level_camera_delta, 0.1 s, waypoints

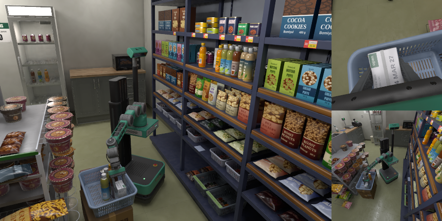R -310 1082 1314, 23 89 -39, -86 0 -50, 58. Camera 1698, 0 35 94, 100 -1 0

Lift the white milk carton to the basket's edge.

R500492500500500500496
